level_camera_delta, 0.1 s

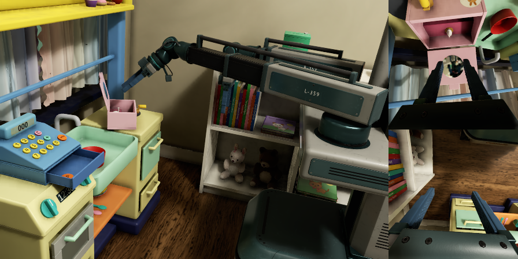R 181 512 1434, 0 100 0, -27 0 -96, 80. L -226 436 1345, -72 68 -14, 19 0 -98, 42. Camera 590, 4 40 92, 100 -10 0

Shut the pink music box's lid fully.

R500500500500500500500 L480470501497500518500
